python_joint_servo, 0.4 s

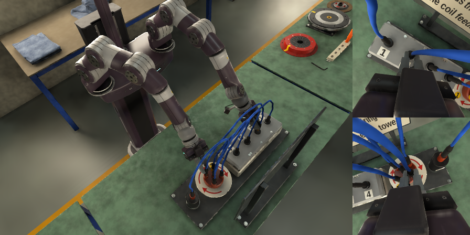R joints -16 45 38 71 -128 23 150, 622 -99 160, 68 -13 -72, -18 -98 0, 15. L joints 0 45 45 52 -72 12 88, 648 232 153, 54 19 -82, 34 -94 0, 14. Torso joints 881. Base. Camera 875 -389 1066, -48 35 -81, 68 72 -9
right.servo_j([-0.282, 0.787, 0.666, 1.237, -2.230, 0.407, 2.620])
right.gripper.move(0.015)
left.servo_j([0.000, 0.791, 0.782, 0.915, -1.254, 0.205, 1.538])
left.gripper.move(0.014)
torso.move(0.881)
base.move(0.000, 0.000, 0.000)

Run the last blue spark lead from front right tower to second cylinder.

right.servo_j([-0.280, 0.810, 0.686, 1.205, -2.254, 0.413, 2.645])
right.gripper.move(0.000)
left.servo_j([0.000, 0.813, 0.810, 0.867, -1.270, 0.204, 1.556])
left.gripper.move(0.000)
